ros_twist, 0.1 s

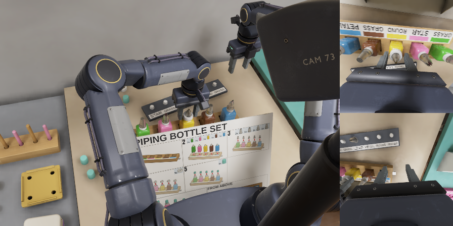R 597 -277 182, -1 0 -100, 19 -98 0, 52. L 482 -52 114, 0 1 -100, 0 100 1, 44. Base. Camera -133 235 951, 59 -21 -78, -28 -96 5

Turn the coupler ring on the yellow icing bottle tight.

right_twist: {linear: {x: 0.000, y: 0.000, z: 0.000}, angular: {x: 0.00, y: 0.00, z: 0.00}}
right_gripper: {position: 0.052}
left_twist: {linear: {x: 0.000, y: 0.000, z: 0.000}, angular: {x: 0.00, y: 0.00, z: 2.09}}
left_gripper: {position: 0.044}
cmd_vel: {linear: {x: 0.000, y: 0.000}, angular: {z: 0.00}}
